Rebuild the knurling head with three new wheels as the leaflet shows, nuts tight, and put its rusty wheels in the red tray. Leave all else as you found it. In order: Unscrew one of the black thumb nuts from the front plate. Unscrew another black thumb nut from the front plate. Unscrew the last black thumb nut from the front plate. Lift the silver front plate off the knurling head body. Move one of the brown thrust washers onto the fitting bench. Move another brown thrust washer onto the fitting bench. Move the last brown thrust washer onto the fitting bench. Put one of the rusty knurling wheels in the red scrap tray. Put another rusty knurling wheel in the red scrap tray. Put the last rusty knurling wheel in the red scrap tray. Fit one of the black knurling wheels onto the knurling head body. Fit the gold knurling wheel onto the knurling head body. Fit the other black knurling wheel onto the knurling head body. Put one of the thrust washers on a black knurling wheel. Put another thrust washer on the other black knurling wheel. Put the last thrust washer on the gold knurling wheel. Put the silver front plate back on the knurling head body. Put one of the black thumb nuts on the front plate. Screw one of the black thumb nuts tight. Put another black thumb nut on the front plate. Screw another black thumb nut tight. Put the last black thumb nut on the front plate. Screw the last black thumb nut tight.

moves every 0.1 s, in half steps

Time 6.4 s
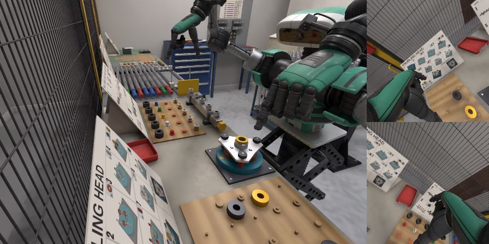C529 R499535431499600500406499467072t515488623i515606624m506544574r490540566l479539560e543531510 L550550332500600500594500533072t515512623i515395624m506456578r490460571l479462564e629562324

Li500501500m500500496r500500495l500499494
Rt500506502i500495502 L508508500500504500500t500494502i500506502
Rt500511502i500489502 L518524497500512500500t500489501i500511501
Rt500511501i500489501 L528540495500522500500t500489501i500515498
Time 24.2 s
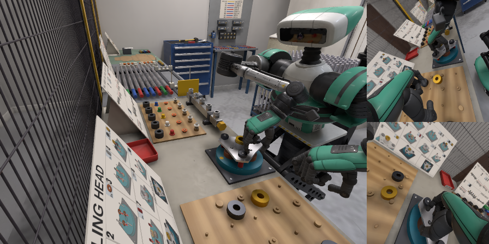C529 R560602381499600500401499486024t515517624i516570625m506543575r490540566l478539559e548550461 L576589326500600500576500435023t516480606i517427607m506456574r490460567l478461560e672551329

R468502503i498513500
R472502493i499513500
R477502485
R489500480
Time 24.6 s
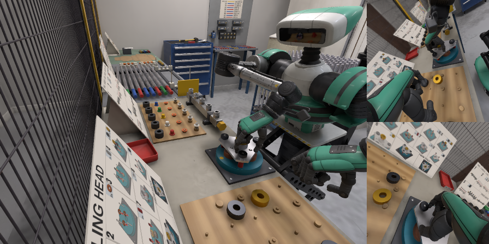C529 R555602380499600500401499487031t515517624i514583625m506543575r490540566l478539559e547550462 L576589326500600500576500435023t516480606i517427607m506456574r490460567l478461560e672551329

R501498478i501496500
R509498478i501493500
R513498475i502492500
R517498477i502489500
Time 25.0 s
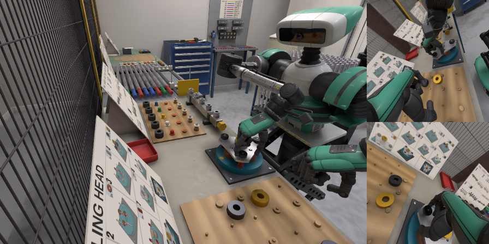C529 R554602377499600500401499487032t515517624i513585625m506543575r490540566l478539559e550551459 L576589326500600500576500435023t516480606i517427607m506456574r490460567l478461560e672551329

R521498481i502487500
R526498491i502486500
R526500499i501484500
R524500509i500485499e504494496
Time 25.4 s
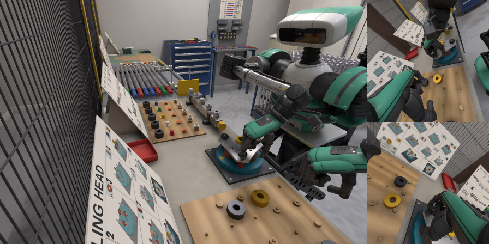C529 R558602373499600500401499487028t515517624i517578626m506543575r490540566l478539559e552551456 L576589326500600500576500435023t516480606i517427607m506456574r490460567l478461560e672551329

R519500515i499489499
R511498522
R505498522i499501500
R499498522i499507500
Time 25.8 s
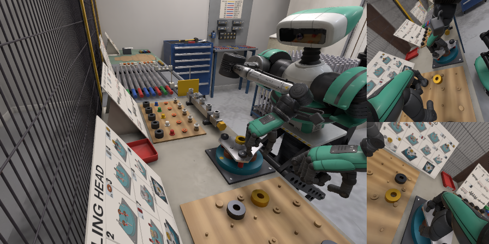C529 R561602376499600500401499487023t515517624i516567625m506543575r490540566l478539559e551550457 L576589326500600500576500435023t516480606i517427607m506456574r490460567l478461560e672552329

R495500524i499509500
R487500523i499511501
R479500519i499510501
R472502511i498511501
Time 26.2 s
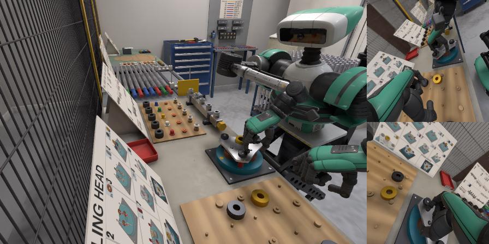C529 R560602381499600500401499486024t515518624i516570625m506543575r490540566l478539559e548550461 L576589326500600500576500435023t516480606i517427607m506456574r490460567l478461560e672552329

R468502503i498513501
R472502493i499514501
R477500485i500511500
R491500480
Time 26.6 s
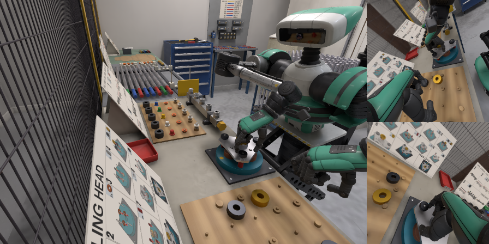C529 R555602380499600500401499487031t515518624i514583625m506543575r490540566l478539559e547550462 L576589326500600500576500435023t516480606i517427607m506456574r490460567l478461560e672552329

R501498478i501497500
R505498484i501493500
Ri501491500
R504500496i501489500
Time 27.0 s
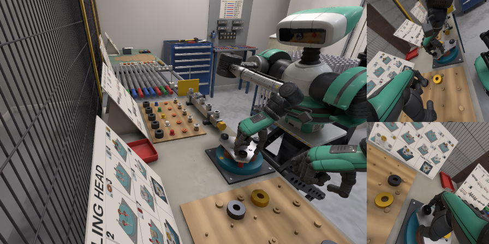C529 R554602377499600500401499487031t515517624i514584625m506543575r490540566l478539559e549550460 L576589326500600500576500435023t516480606i517427607m506456574r490460567l478461560e672552329

R506500498i502488500
Ri502487499
Ri502487499
Ri502485499
Ri502485499
R510500498i502484499
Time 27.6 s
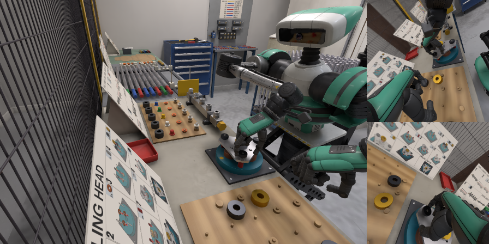C529 R554602377499600500401499488030t515517624i514582626m506543575r490540566l478539559e549551460 L576589326500600500576500435023t516480606i517427607m506456574r490460567l478461560e672552329

R516500489i502483498
R521500481i502482498e515492481
R527498479i503481498e517492479
R529498485i503479498e513498483
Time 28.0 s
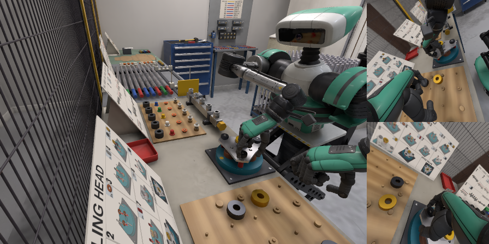C529 R555602374499600500401499487030t515517624i516581626m506543575r490540566l478539559e551549457 L576589326500600500576500435023t516480606i517427607m506456574r490460567l478461560e672551329

R532500495i502478497
R528500505
R519498513
R511498516i498510502
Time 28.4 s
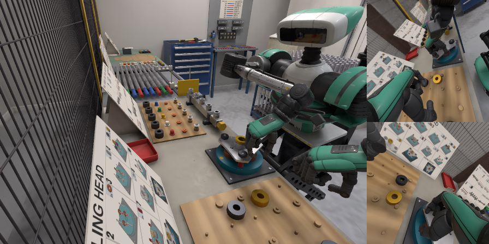C529 R560602375499600500401499487020t515517624i517561623m506543575r490540566l478539559e552550456 L576589326500600500576500435023t516480606i517427607m506456574r490460567l478461560e673551329

R505500518i498514502
R503500520i498513502
R497500526i499509501
R489500527i498510501
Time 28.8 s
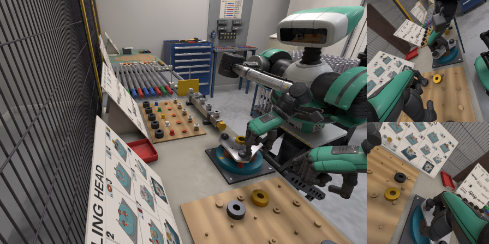C529 R562602378499600500401499486024t515518624i516570625m506543575r490540566l478539559e550550458 L576589326500600500576500435023t516480606i517427607m506456574r490460567l478461560e672551329

R481500523i498510500
R475500517i498511500
R470500507i498512500
R470502499i499513501
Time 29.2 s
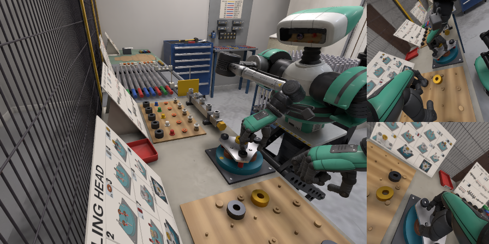C529 R557602382499600500401499487027t515517624i514575625m506543575r490540566l478539559e547550462 L576589327500600500576500435023t516480606i517427607m506456574r490460567l478461560e672551329

R473502489i500511501
R483500483
R495498478
R505498478i501495500
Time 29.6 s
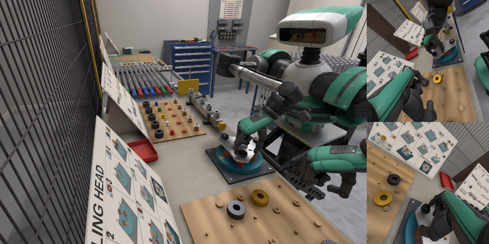C529 R554602378499600500401499487032t515517624i514585625m506543575r490540566l478539559e548550461 L576589326500600500576500435023t516480606i517427607m506456574r490460567l478461560e672551329

R511500475i501492500e517492477
R513500475i502489500e517494477
R519500479i502487500
R523498487i502486499
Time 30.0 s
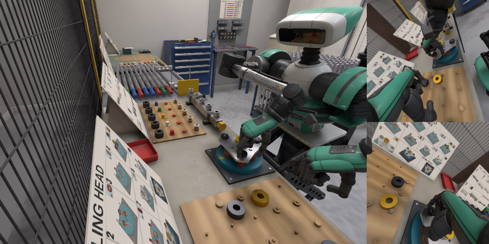C529 R556602374499600500401499487032t515517624i515584626m506543575r490540566l478539559e551550457 L576589326500600500576500435023t516480606i517427607m506456574r490460567l478461560e672552329

R526500495i501485499
R524500505i500484499
R521500513i499486498
R515498519i499492499
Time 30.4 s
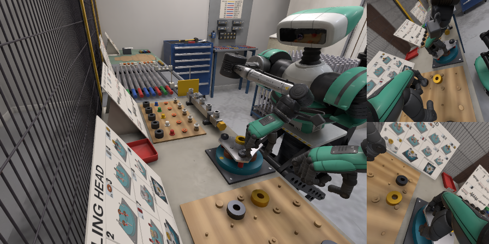C529 R560602374499600500401499486023t515517624i516568624m506543575r490540566l478539559e552550456 L576589326500600500576500435023t516480606i517427607m506456574r490460567l478461560e672552329

R507498522i499498500
R503500522i499505501
R497500522i499508501
R491500524i499510501
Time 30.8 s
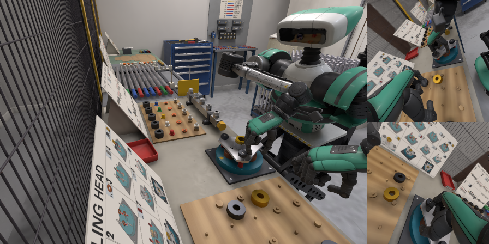C529 R561602378499600500401499486024t515518624i516569625m506543575r490540566l478539559e550550459 L576589326500600500576500435023t516480606i517427607m506456574r490460567l478461560e672552329

R483500521i499511501
R477502517i499511501
R470502507i499512501
R470502499i499513500
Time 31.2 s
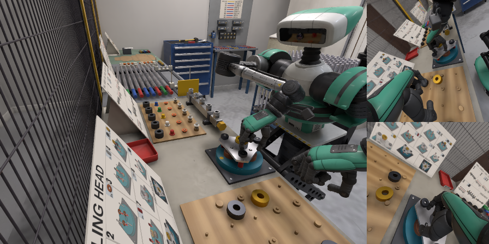C529 R558602382499600500401499487027t515518624i515575626m506543575r490540566l478539559e547550462 L576589327500600500576500435023t516480606i517427607m506456574r490460567l478461560e672552329

R475502489
R487500483i500503500
R497498478i501496500
R501498480t500501500i501496500
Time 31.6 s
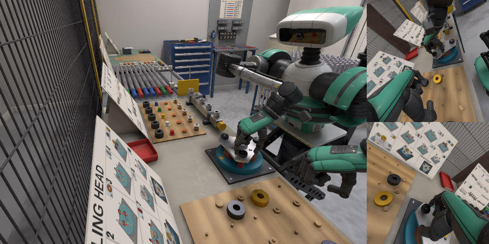C529 R554602378499600500401499487031t515517624i514584625m506543575r490540566l478539559e548550461 L576589326500600500576500435023t516480606i517427607m506456574r490460567l478461560e672552329

R485500483t500503500i501497500m500500499
R471500487t500508499i501491500m500500498r500500498l501500499e500496502
R476500495t501514498i501486499m500500497r500500497l501500497
Rt501516497i501483498m500500497r500500497
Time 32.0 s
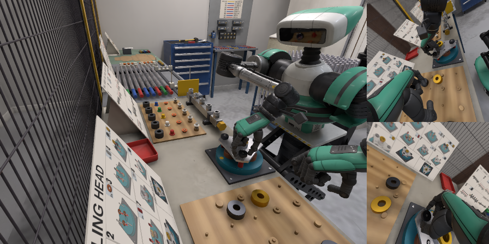C529 R550602376499600500401499487014t516528623i516572625m506543572r490540564l479539557e549550460 L576589326500600500576500435023t516480606i517427607m506456574r490460567l478461560e672551329

Rt499493501i499501500m500500502r500500502l500500502
R500498500500500500500t499494502i499503501
Rt500501500i500496500m500500501r500500501l500500501
Rt501513497i501486497m500500497r500500497l500500497
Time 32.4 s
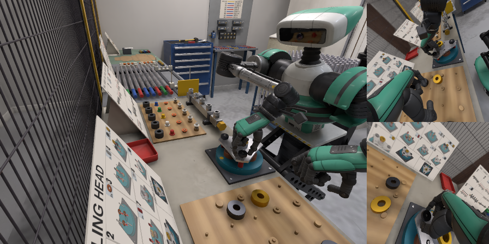C529 R550602376499600500401499487014t515527624i515569625m506543573r490540565l479539559e548550460 L576589326500600500576500435023t516480606i517427607m506456574r490460567l478461560e672551329

Rt501517496i502482496l501500497
Rt500498501i500500501m500500502r500500501l500500501
Rt500504499i501495499m500500501r500500501l500500502
Rt501511497i502488497m500501498r500501498l500501499
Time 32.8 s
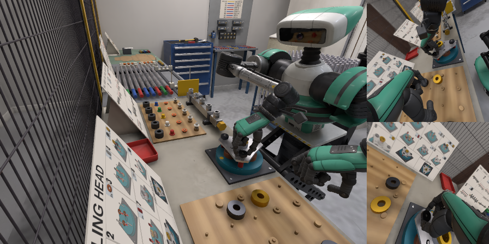C529 R550602376499600500401499487012t515529624i516568625m506543573r490540565l479539558e548550460 L576589326500600500576500435023t516480606i517427607m506456574r490460567l478461560e672551329

R500500500t501514496i502485495m500500497r500500497
Rt501514496i501484495m500500497r500500497
Ri501485496m500500497r500500497l500500498
R500500500500492500500t502515496m500500497l500500498
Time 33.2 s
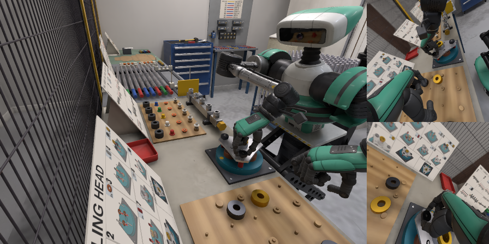C529 R550602376499600500401499487011t515529623i515567625m506544569r491540561l479540556e548550460 L576589326500600500576500435023t516480606i517427607m506456574r490460567l478461560e672551329

R500500500500464500500m500500497r500500497l500501498
R500498502500434500500
R500498502500416500500t501514496m500500497r499501498l500501498e463502568
R500498502500420498500
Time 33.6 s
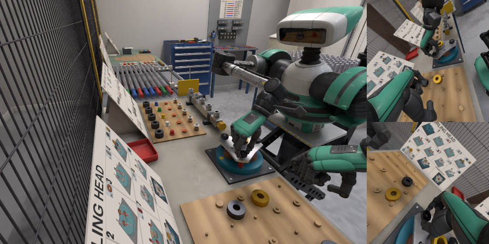C529 R550602376499600500413499451011t515530624i515567625m506544565r490541558l478541553e544550469 L576589326500600500576500435023t516480606i517427607m506456574r490460567l478461560e672551329

R500494500500450500500
R500492500m500501499r500501499l500500498
R502492498
R502496500500500498500
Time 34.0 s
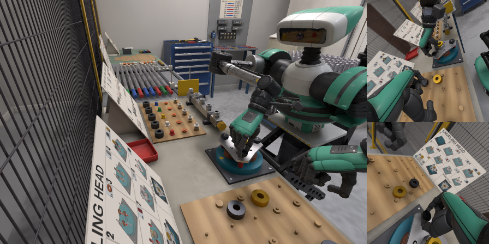C529 R550601376499600500426499433011t515530624i515567625m506544563r490542557l478541551e541551474 L576589326500600500576500435023t516480606i517427607m506456574r490460567l478461560e672551329

Rm500501499r500501499
hold
hold
R500496500
